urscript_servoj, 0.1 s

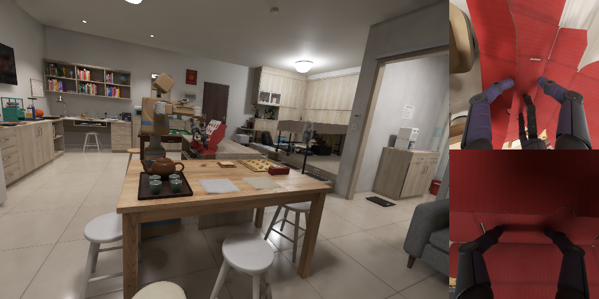R joints 92 -2 -105 67 -71 -6 70, 480 -68 19, 23 1 -97, 1 100 1, 71, tips 0 -44 146, 0 43 147. L joints 109 -1 -118 99 -60 -11 20, 440 62 64, 40 -5 -92, 90 20 38, 40, tips 0 31 146, 0 -26 144. Torso joints 456. Base. Camera -91 -1855 386, 39 90 -19, 92 -38 9
servoj([1.6061, -0.0368, -1.8346, 1.1614, -1.2384, -0.1110, 1.2270]) # right
rq_move(111) # right
set_thumb([0.000, -0.044, 0.146]) # right
set_index([0.000, 0.043, 0.147]) # right
servoj([1.8972, -0.0129, -2.0620, 1.7279, -1.0517, -0.1966, 0.3483]) # left
rq_move(174) # left
set_thumb([0.000, 0.031, 0.146]) # left
set_index([0.000, -0.026, 0.144]) # left
set_torso([0.456])
set_base([0.000, 0.000, 0.0000])

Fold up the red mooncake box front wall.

servoj([1.5922, -0.0499, -1.8505, 1.1373, -1.2326, -0.1064, 1.2098]) # right
rq_move(99) # right
set_thumb([0.000, -0.046, 0.147]) # right
set_index([0.000, 0.048, 0.148]) # right
servoj([1.8902, -0.0197, -2.0659, 1.7233, -1.0552, -0.2009, 0.3550]) # left
rq_move(134) # left
set_thumb([0.000, 0.033, 0.146]) # left
set_index([0.000, -0.044, 0.149]) # left
set_torso([0.455])
set_base([0.000, 0.000, -0.0004])
